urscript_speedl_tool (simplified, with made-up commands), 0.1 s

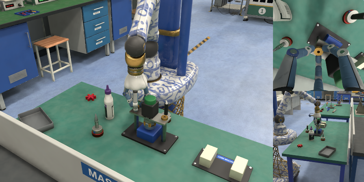R -8 581 882, 0 100 0, 84 0 -55, 22, tips 0 -19 146, 17 10 146, -16 9 146. Base. Camera 715, -1 50 86, 100 1 0

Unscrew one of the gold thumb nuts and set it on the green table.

speedl(in_tool([0.000, 0.000, -0.050, 0.00, 0.00, 0.00]), a=5)
rq_move(242)
set_thumb([0.000, 0.000, 0.000])
set_index([0.000, 0.000, 0.000])
set_middle([0.000, 0.000, 0.000])
set_base([0.000, 0.000, 0.00])
